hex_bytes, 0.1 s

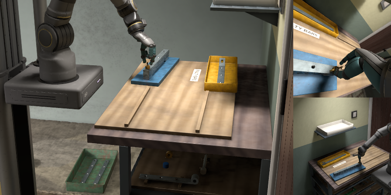R 5 525 1797, 0 100 0, 66 0 -75, 13, tips 12 22 105, 13 57 105, 6 36 63. Base. Camera 622, 0 35 94, 100 0 0

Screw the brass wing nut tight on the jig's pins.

7FF80281E80880A817D8B800800800800800800800800800800800800
